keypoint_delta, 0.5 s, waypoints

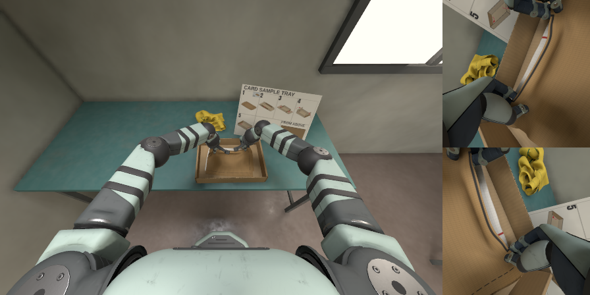R 133 704 481, 18 97 -15, -25 20 95, 0, tips 13 32 104, 18 43 106, 3 42 107, -11 39 102. L -38 706 466, -18 97 -15, -25 -19 -95, 0, tips 16 -33 103, 18 -44 105, 3 -37 105, -10 -38 102. Base. Head 0 55. Camera 1548, 0 82 57, 100 0 0

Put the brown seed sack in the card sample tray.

R501501501510490457487508541t499477500i499526498m500525497r501522500 L499499501490492459511509540t496524500i500476500m500473499r499476500 B500500500
